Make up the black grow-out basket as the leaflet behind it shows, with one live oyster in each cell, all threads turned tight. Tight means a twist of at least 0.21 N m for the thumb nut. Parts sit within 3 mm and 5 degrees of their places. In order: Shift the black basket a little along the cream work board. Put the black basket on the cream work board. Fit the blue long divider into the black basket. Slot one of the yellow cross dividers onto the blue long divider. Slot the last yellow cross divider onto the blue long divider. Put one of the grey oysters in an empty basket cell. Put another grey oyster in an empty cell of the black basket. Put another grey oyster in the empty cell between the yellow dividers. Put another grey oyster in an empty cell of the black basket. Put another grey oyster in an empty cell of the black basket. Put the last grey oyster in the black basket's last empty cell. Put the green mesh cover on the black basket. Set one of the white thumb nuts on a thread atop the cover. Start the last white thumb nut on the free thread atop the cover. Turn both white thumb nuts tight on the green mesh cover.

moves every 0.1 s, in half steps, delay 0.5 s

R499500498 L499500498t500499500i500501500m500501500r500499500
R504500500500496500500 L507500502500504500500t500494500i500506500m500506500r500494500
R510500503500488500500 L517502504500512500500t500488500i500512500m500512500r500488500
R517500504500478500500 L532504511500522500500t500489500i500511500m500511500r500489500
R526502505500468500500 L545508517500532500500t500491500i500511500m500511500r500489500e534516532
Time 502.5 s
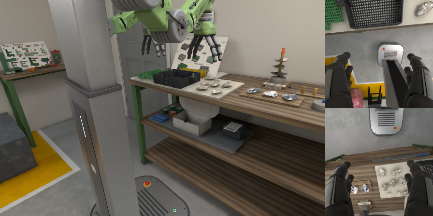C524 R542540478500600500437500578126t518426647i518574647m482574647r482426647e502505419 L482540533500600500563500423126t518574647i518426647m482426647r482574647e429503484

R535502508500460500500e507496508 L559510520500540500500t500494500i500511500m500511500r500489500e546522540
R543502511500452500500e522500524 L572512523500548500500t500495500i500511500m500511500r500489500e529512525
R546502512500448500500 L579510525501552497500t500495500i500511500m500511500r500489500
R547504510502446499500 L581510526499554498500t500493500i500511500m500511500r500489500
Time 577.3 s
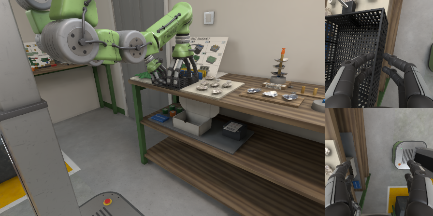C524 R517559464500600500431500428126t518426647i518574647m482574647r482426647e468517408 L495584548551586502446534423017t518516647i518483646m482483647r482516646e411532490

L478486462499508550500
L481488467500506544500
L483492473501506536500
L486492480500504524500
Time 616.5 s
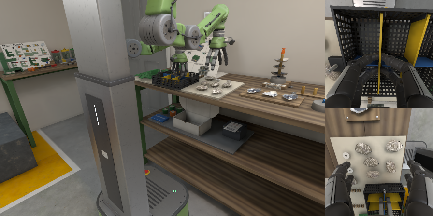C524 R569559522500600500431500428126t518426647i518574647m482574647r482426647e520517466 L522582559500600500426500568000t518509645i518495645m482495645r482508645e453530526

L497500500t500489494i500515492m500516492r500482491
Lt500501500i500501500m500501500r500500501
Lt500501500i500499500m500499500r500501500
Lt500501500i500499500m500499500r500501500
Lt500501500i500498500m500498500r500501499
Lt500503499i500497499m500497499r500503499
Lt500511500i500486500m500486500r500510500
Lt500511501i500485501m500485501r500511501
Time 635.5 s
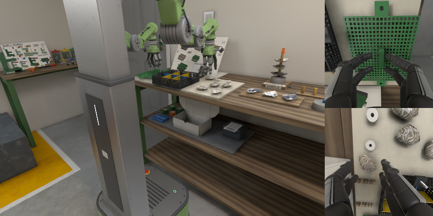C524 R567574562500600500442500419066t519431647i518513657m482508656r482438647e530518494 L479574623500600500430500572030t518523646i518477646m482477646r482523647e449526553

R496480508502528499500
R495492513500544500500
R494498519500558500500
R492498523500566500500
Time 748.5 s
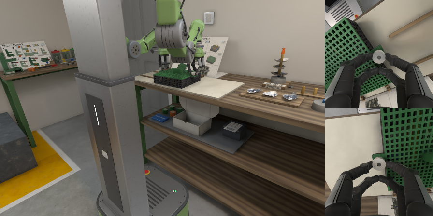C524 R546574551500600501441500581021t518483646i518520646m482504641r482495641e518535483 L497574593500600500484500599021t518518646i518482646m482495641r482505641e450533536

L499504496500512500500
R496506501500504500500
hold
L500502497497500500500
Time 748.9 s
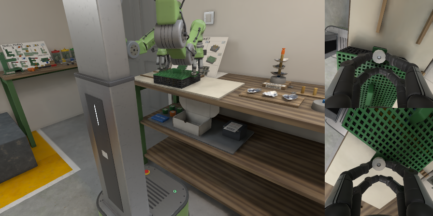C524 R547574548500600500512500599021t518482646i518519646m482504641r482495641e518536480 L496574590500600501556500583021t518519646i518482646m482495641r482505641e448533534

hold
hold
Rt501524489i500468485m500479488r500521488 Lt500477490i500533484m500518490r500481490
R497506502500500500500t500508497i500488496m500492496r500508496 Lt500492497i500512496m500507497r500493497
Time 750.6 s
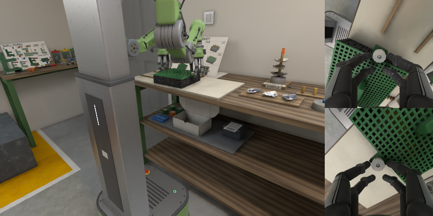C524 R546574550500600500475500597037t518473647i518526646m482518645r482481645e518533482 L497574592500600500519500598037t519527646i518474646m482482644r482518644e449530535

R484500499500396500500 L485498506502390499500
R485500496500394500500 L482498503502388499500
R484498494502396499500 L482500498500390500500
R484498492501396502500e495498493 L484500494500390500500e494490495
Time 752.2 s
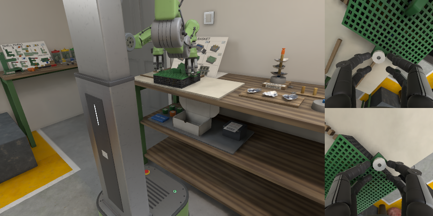C524 R537574548500600499519499402036t518474647i518526646m482526647r482475646e514527477 L488574593500600500493500400035t519526646i518474646m482474646r482526646e444523531

hold
R499500498500498500500 L499498498
hold
Rt500503500i500498500m500497500r500502500 Lt500498500i500502500m500502500r500498500
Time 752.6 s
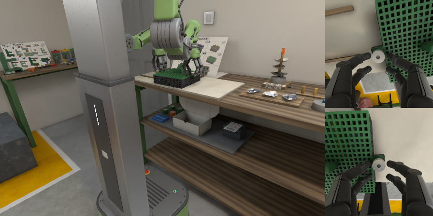C524 R539574545500600500578500437036t518474647i518526646m482526647r482475646e514528475 L489574590500600500562500422035t519526646i518474646m482474646r482526646e443524529

R499498496t500508500i500492500m500491500r500508500 L499498498t500493500i500508500m500507500r500492500
R499498496500502500500t500512500i500489500m500489500r500511500 L497498500t500489500i500511500m500511500r500489500
R499498496500504500500t500504499i500495499m500494498r500505499 L497498500500504500500t500498499i500504499m500504499r500496499
R498500497500506500500t500513494i500480492m500482492r500518492 L497498500500508500500t500491496i500517493m500515494r500485494
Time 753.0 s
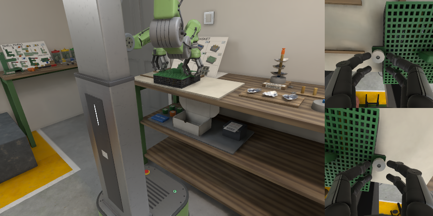C524 R539574545500600500586499449036t518474647i518526646m482526647r482475646e514527474 L490574589500600499573499431035t519526646i518474646m482474646r482526646e443523529

R498500497500516500500t500524488i500465482m500470483r500530483 L497498502500516500500t500480490i500531484m500527485r500473485
R494498499500530500500t500529485i500460477m500468480r500532480 L497496502500530500500t500473486i500538478m500533480r500467480
R492498503500552500500m500477486r500523486 L495496503502550499500i500536480m500522487r500478487
R492498506502572499500t500530485i500460477m500475485r500525486 L495496506502570499500t499471486i500539479m500523487r500477487
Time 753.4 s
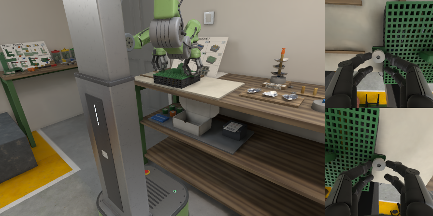C524 R539574545500600500586499448026t518479647i518522647m482519647r482481647e514527474 L490574589500600499572500431025t519520646i518479647m482480646r482520646e443523529

R491498509502590499500 L495496511502590499500i500539478
R494498512500604500500r500525485 L496496515500606500500
R496498515500610500500e504504512 L499496516500612500500t500472486m500523486r500476486e511522519
R500498514500612500500 L502496516502612499500
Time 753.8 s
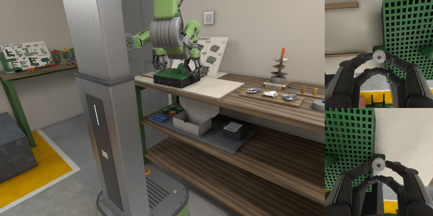C524 R539574545500600499579499438022t518481646i518519646m482505640r482495640e513528474 L489574590500600499563499422021t519519645i518482645m482495640r482505640e443523530

R502498513500612500500 L505496514502610499500
R506498513500614500500 L509496513500612500500
R510498510500614500500 L511496509500612500500
R513498508500612500500 L513496505500612500500
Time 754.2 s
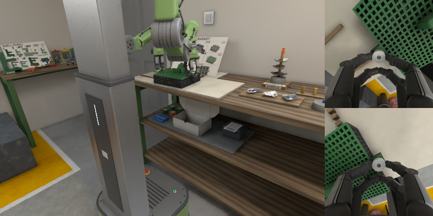C524 R537574547500600499527499404022t518482646i518519646m482505641r482495641e514531477 L488574593500600499505499400021t518518645i518481646m482495640r482505641e444526531

R515498507502612499500 L516496501500612500500
R515498504500612497500 L516496498500612500500
R516498498500612500500 L517496496499612498500
R517498496500612500500e509500506 L515496494499612498500e509502506
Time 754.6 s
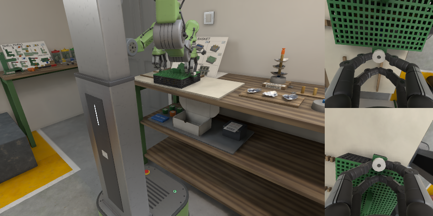C524 R538574551499600499448499415022t518482646i518519646m482505641r482495641e515532480 L489574596500600500430500428021t518518645i518481646m482495641r482505641e446530535

R515498494500612500500e507496500 L515496490500612500500e506496501
R515498490500612500500e506496498 L512496486500612500500e503494498
R512498486500612500500e504500495 L510496483500612500500e502500496
R508498484500612500500e503502493 L507496483500612500500e501502494
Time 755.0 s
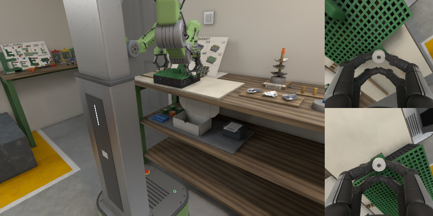C524 R541574553500600500402500481022t518482646i518520646m482505641r482495641e517535483 L493574597499600500400499502021t518518645i518481646m482495641r482505641e449533537

R507498483500612500500e500502490 L503496480500612500500e497502492
R503498480500612500500e500500490 L501496480500612500500e496498491
R499498481500612500500e498496487 L496496481500612500500e495494489
R497498482500608500500e496498488 L494496482500608500500e496498491
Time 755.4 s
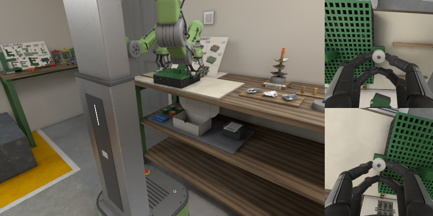C524 R544574552500600500419500559022t518482646i518520646m482505641r482495641e518535483 L496574596500600500434500575021t518518645i518481646m482495641r482505641e450533537

R497498485500588500500 L494496485500588500500
R496498488500562500500 L495496489500562500500
R497498492500532500500i499459476 L497498495500532500500
hold
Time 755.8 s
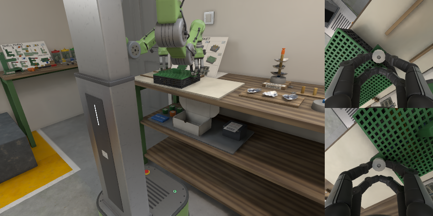C524 R546574549500600500488500599022t518482646i518520646m482505641r482495641e518536481 L497574592500600500510500600021t518518645i518481646m482495641r482505641e449533535

R499498498 L499496498
R499498498500500500500
hold
hold
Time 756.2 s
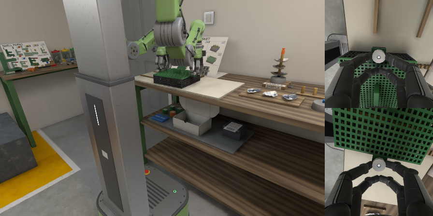C524 R545575546500600500547500589022t518482646i518520646m482505641r482495641e517537478 L496574590500600500564500577021t518518645i518481646m482495641r482505641e448534533

hold
hold
L498494497
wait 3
Rt500515494i499477491m500486493r500513493 Lt500485494i499522491m500513493r500487493
R500498497t500499500i500499500m500499500r500501500 L500496497t500499500i500501500m500501500r500499500
R502498499500498500500i500501500m500501500r500499500 L500496497501498502500t500501500i500499500m500499500r500501500
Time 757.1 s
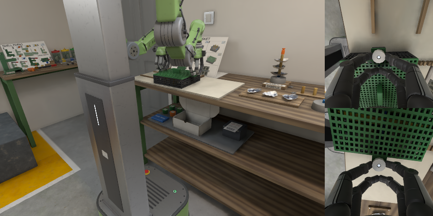C524 R545575546500600500554500584022t518482646i518519646m482505641r482495641e517537478 L496574590500600500571500571021t518518645i518481646m482495641r482505641e448534533

R503498498500492500500t500499500i500501500m500501500r500499500e502500503 L500496497500494500500t500501500i500499500m500499500r500501500e500488500
R502498499500482500500t500499499i500501499m500501499r500499499 L502498499500484500500t500501499i500499499m500499499r500501499
R504498502500470500500t500498500i500502500m500502500r500498500 L503498500500470500500t500502500i500498500m500498500r500502500
R503498505500450500500t500494500i500506500m500512502r500488502 L505498504500450500500t500506500i500495500m500489503r500512503
R501498509500430500500m500515504r500485504 L505498507500430500500t500507500m500486504r500515504
R499498513500408500500t500497501i500503501m500514504r500486504 L503500510500410500500t500504501i500498500m500487504r500514504
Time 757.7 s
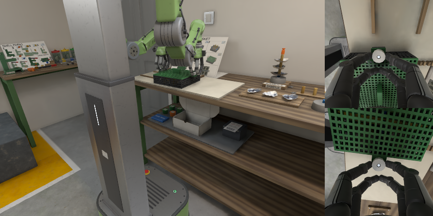C524 R545574546500600500554500584026t518479646i518521646m482506642r482493642e517537478 L496574590500600500570500571025t518520646i518479647m482493642r482506642e448534533

R499498516500394500500t500501500i500499500m500509502 L502498513501396502500t500500501m500491502r500509502
R496498515500388500500i500499500m500505501r500495501 L498498514501390502500r500505501
R492498513500388500500 L495498513500390500500m500497501
R488498511503388500500 L492498513500388500500m500498501
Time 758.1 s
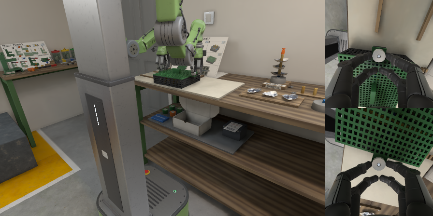C524 R546574547500600500533500594032t518476646i518524646m482510642r482490642e518536479 L496574590500600500553500585030t518523646i518477646m482490642r482510642e448532534

R486498508501388502500 L489498513500388500500
R485498506500388500500 L487498509502390499500r500501500
R482498503500386500500e497494502 L485498506501390502500e494490499
R482500498500386500500 L484498502500390500500
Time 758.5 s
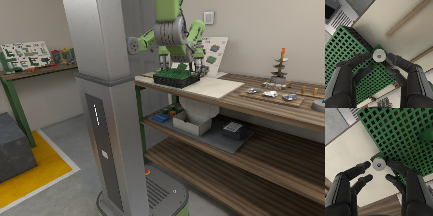C524 R546574550500600500461500592036t518474646i518526646m482524646r482476646e518533482 L497574593500600500483500599036t518526647i518474646m482476646r482524646e449527535

R483500497502388499500t500499500 L483498500500388500500
R484498492501388502500e495498493 L483498497500390500500e493490493
R485498489500388500500e498504497 L484498494501390502500e493492493
R488498486500388500500e496506498 L486498490501390502500e491494491
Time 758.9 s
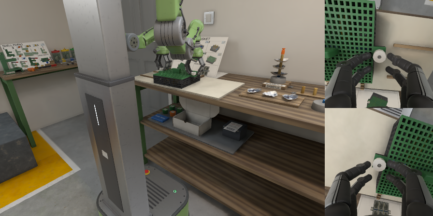C524 R543574553500600500406500534036t518474646i518526646m482525646r482475646e517529482 L495574596500600500416500555036t518526647i518474646m482474647r482525646e448523536

R488500484500388500500e498506497 L486500488500390500500e490502490
R492500481501388502500e498508494 L490498485500388500500e492504489
R496498481501386502500e499506496 L490498483500388500500e492504489
R501498480502388499500 L496498481500390500500e495506489
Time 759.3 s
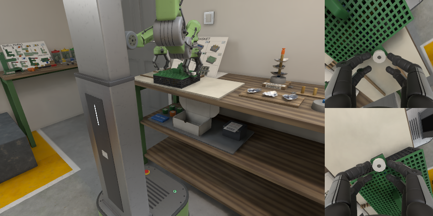C524 R540574553500600500408500462036t518474646i518526646m482525646r482474646e516529481 L492574597500600500401500486036t518526647i518474646m482474647r482526646e447521535

R503498480502388499500e496498488 L499500481500390500500e496508491
R506500481500386500500e500502493 L502498482500388500500e496502491
R508500484500390500500e502506496 L504500482500392500500e497504492
R509498489500412500500 L507498485500414500500e499502496
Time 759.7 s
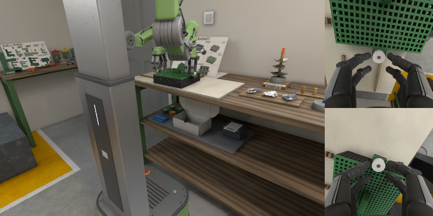C524 R537574550500600499475499403037t518474646i518526646m482525646r482474646e514531479 L489574595500600500451500413036t518526647i518474646m482474647r482526646e445521532

R507498493500440500500 L505500489500440500500
R504500495500468500500 L502498496500468500500
hold
L499498498
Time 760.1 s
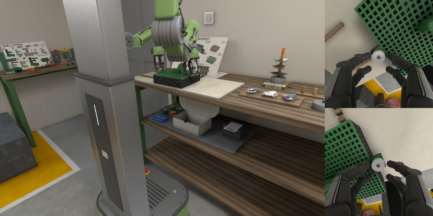C524 R538574546500600500555500416037t518474646i518526646m482525646r482474646e514531476 L488574591500600500530500404036t518526647i518474646m482474647r482526646e443522530

hold
R499498498
hold
hold
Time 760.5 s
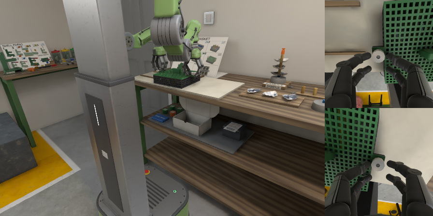C524 R540574544500600500587500451037t518474646i518526646m482525646r482474646e514530474 L489574589500600500570500429036t518526647i518474646m482474647r482526646e443521529

L500500497
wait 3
Rt500505500i500495500m500495500r500505500 Lt500494500i500505500m500506500r500495500
R498498497t500510500i500489500m500490500r500510500 L499500498t500488500i500511500m500511500r500490500
R496498498500502500500t500511500i500489500m500489500r500511500 L497500500500502500500t500492500i500508500m500508500r500492500
R496500498500506500500t500502499i500496499m500497499r500503499 L497498500500506500500t500494497i500510497m500510496r500491497
R497500500500518500500t500511494i500482491m500485492r500515492 L497500500500518500500t500484492i500525489m500522489r500479490
R496500501500532500500t500522488i500467481m500472483r500528483 L497500502500530500500t500473485i500538478m500533479r500467480
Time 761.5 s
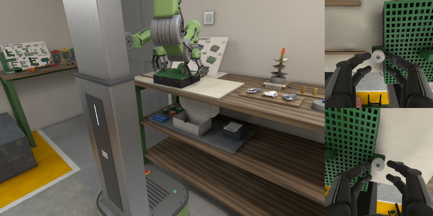C524 R540574545500600500588500452037t518474646i518526646m482525646r482474646e514530474 L489574589500600500570500429036t518526647i518474646m482474647r482526646e443521529

R492498503500552500500t500527487i500462478m500469481r500531481 L496498505500550500500t500473485i500539477
R492498506500570500500i500464479m500479487r500521487 L496496508500570500500t500470484i500541476m500524485r500475485
R493496510502590499500t501529486i500461478m500477487r500523487 L495496511502590499500t500471485
R492496513502604499500 L496498515502604499500m500524486
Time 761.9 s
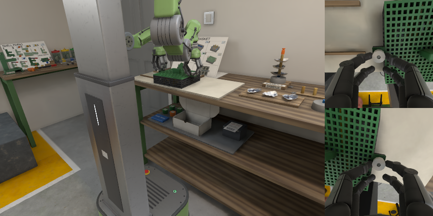C524 R539574545500600500587500450026t518479647i518521647m482516646r482484646e514530474 L489574590500600500569500427024t518519647i518479647m482484646r482517646e443521529

R496498515500612500500e503504510 L500496517500610500500e510522517
R499498516500612500500 L503496515500610500500
R503496515500614500500 L506496513500612500500
R506496513500612500500 L508498511500612500500
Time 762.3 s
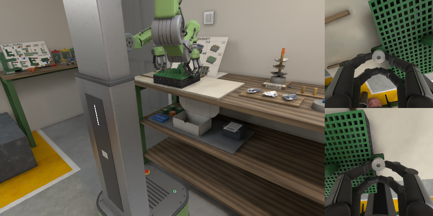C524 R538575545500600499569499427022t518481645i518518645m482505640r482495639e514532475 L489574591500600499546500411021t519518646i518481646m482496639r482506640e443523530

R510498510500612500500 L511498509500612500500
R511498509500614500500 L513496505500610500500
R513498505499614498500 L516496501500610500500
R516498501499614498500 L517498500499612498500
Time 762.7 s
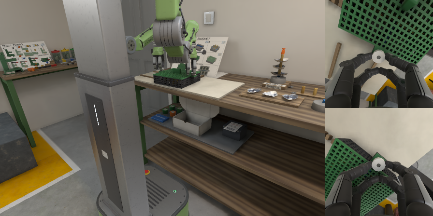C524 R537575549500600500499500400021t518481645i518518645m482505641r482495640e514533479 L488574594500600500472500404021t519518646i518481646m482496640r482506641e445527533

R516498498500614500500 L517498496499612498500
R517496496502612499500e508502504 L514496492500612500500
R515496494500612500500e507496500 L515496490500612500500
R515498490500612500500e506496498 L512498486500612500500e506506505
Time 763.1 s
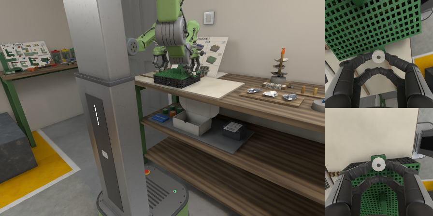C524 R538575552499600500426499432021t518481645i518519645m482505641r482495640e516535482 L491574597499600500411499455021t519517646i518481646m482496641r482506641e447530536

R512498486500612500500e503496493 L510496483502610499500e502502496
R510498486500612500500e501496492 L506496481500610500500e500500493
R506498484500614500500e501500492 L503498480500612500500e498502494
R503498480500614500500e500500490 L501498480500612500500e497502492
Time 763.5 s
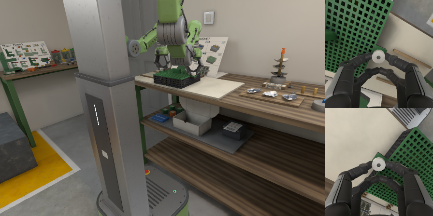C524 R542575553500600500402500520021t518481645i518519645m482505641r482495640e517537484 L494574597500600500410500543021t519517646i518481646m482496641r482506641e449532537

R499498481500612500500e497500490 L496496481500610500500e494500492
R496498483500608500500e496496488 L494498482500606500500e493498490
R495498486500588500500e496496491 L494498487500586500500e494498492
R495498489500562500500 L496496491500560500500
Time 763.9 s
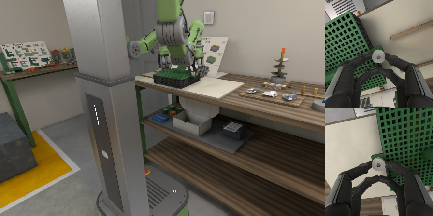C524 R545575551500600500448500585021t519481645i518519645m482505641r482495640e518536482 L497574594500600500470500595021t519518646i518481646m482496641r482506641e450534536

R497498495500532500500 L497498495500532500500
R498498497500512500500
hold
L500496497
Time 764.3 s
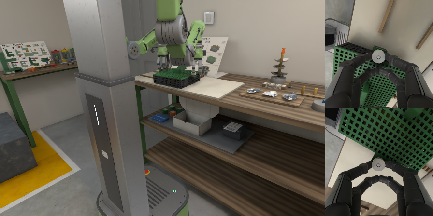C524 R546575548500600500517500598021t518481645i518518645m482505641r482495640e517536479 L496575591500600500540500592021t519517646i518481646m482496641r482506641e448534534

hold
Rt500521491i501469485m500482490r500518490 Lt500478490i501533484m500519489r500481489
Rt500507497i500488496m500493497r500507497 Lt500492497i500512496m500507497r500493497
R499498498500498500500t500499500i500500501m500501500r500499500 Lt500501500i500500501m500499500r500501500
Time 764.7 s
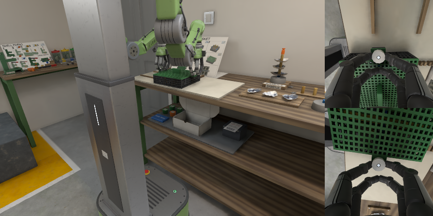C524 R545575546500600500554500584021t518481645i518519645m482505641r482495640e517537478 L496575590500600500571500570021t519517646i518481646m482496641r482506641e448534533

R499498498500496500500t500499500i500501500 L499498496500498500500t500501500i500499500
R500498500500492500500t500499500i500501500m500501500r500499500 L499498496500494500500t500501500i500499500m500499500r500501500
R502498499500482500500t500499500i500502500m500502500r500498500 L500500497500482500500t500501500i500498500m500498500r500501500
R501498502500470500500t500496500i500504500m500507501r500493501 L503500500500470500500t500505499i500495499m500492501r500508501
R502500506500450500500t500494500i500505500m500513503r500487503 L503498505500450500500t500507500i500495500m500486503r500513503
R503498510500428500500t500496501i500504500m500514504r500486504 L503498508500430500500i500497500m500485504r500513504
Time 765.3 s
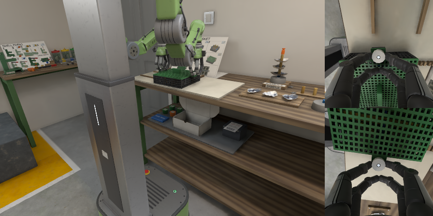C524 R545575546500600500553500585024t518480645i518520646m482506641r482494641e517537478 L496574590500600500571500571024t519519646i518479646m482495641r482507642e448534533

R501498512500408500500t500499501i500502500m500511504r500489504 L503498510500410500500t500501500m500488503r500510503
R499498513500394500500m500507502r500493502 L502498513500396500500t500499500m500493502r500506502
R495498513501388502500t500501500m500504501r500496501 L499498516500390500500r500504501
R492498513501386502500 L496498515500390500500m500498501
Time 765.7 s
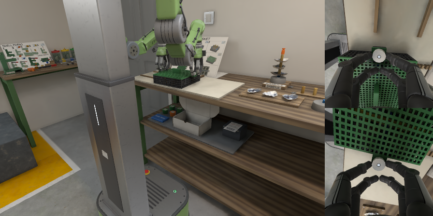C524 R545575546500600500542500591030t518477646i518523646m482509642r482491642e517536479 L496575590500600500561500579029t519522646i518477646m482492642r482510642e448534533

R488498511500386500500 L492498513501390502500
R487498509502386499500m500501500 L488498511501388502500e499492506
R485498506502386499500e498494501 L487498509500388500500e497490502
R482498503500388500500 L486498508500390500500
